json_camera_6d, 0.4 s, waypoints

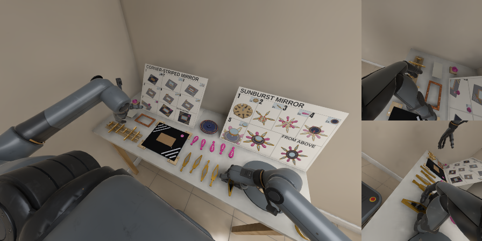R 226 281 570, -5 64 77, -83 -45 32, 13, tips 18 25 108, 26 66 109, 6 44 75, -13 40 66. L -255 -47 646, 32 1 95, 89 -35 -30, 96, tips 17 13 122, 29 -106 123, 6 -107 125, -18 -107 121. Base. Camera 612, 0 -67 -74
{"right": {"position": [0.226, 0.281, 0.570], "rotation": [-0.548, 0.624, -0.557, -0.835, -0.452, 0.316], "gripper": 0.013, "thumb": [0.018, 0.025, 0.108], "index": [0.026, 0.066, 0.109], "middle": [0.006, 0.044, 0.075], "ring": [-0.013, 0.040, 0.066]}, "left": {"position": [-0.255, -0.047, 0.646], "rotation": [-0.328, -0.937, 0.118, 0.889, -0.348, -0.296], "gripper": 0.096, "thumb": [0.017, 0.013, 0.122], "index": [0.029, -0.106, 0.123], "middle": [0.006, -0.107, 0.125], "ring": [-0.018, -0.107, 0.121]}, "base": [0.000, 0.000, 0.000]}

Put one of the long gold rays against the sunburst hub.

{"right": {"position": [0.226, 0.281, 0.570], "rotation": [-0.550, 0.621, -0.558, -0.833, -0.454, 0.315], "gripper": 0.009, "thumb": [0.017, 0.025, 0.108], "index": [0.025, 0.062, 0.109], "middle": [0.006, 0.044, 0.075], "ring": [-0.013, 0.040, 0.067]}, "left": {"position": [-0.255, -0.047, 0.646], "rotation": [-0.325, -0.939, 0.112, 0.891, -0.344, -0.296], "gripper": 0.096, "thumb": [0.017, 0.013, 0.122], "index": [0.029, -0.106, 0.124], "middle": [0.006, -0.107, 0.125], "ring": [-0.018, -0.107, 0.121]}, "base": [0.000, 0.000, 0.000]}
